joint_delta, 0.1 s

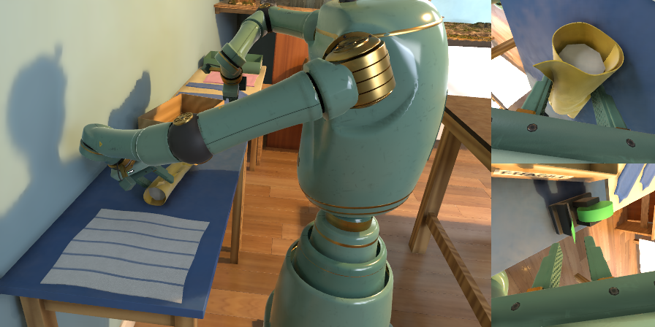R joints 105 53 -114 130 125 -143 -47, 380 -345 152, 1 -62 -78, 2 -78 62, 30. L joints 75 14 -81 46 146 -106 -25, 510 62 36, -49 -50 -71, 84 -5 -54, 50. Torso joints 265. Base. Camera 212 940 555, 8 -89 -44, -99 -12 6

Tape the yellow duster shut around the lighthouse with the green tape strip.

R471516510492464506478500 L500500500500501499500491 B500500500
